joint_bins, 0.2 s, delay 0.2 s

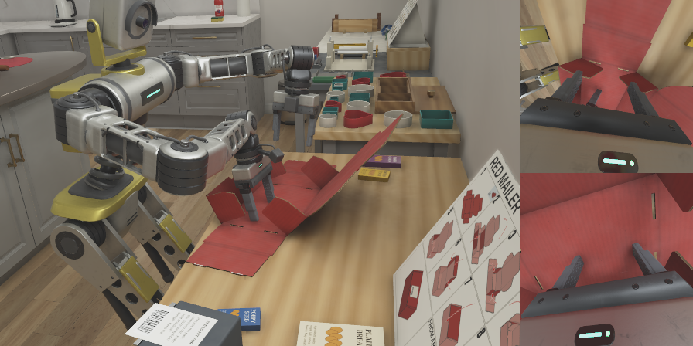R joints 80 25 -92 115 -112 90 -80, 386 -51 16, 21 -4 -98, -18 -98 0, 89. L joints 87 40 -76 101 -82 97 -38, 428 131 128, -9 -15 -99, 98 -17 -6, 82. Torso joints 327. Base. Camera 678 -1076 570, -25 88 -40, 97 25 -5

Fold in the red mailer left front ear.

128 128 128 128 128 128 128 208 128 127 128 127 128 128 128 253 128 128 128 128
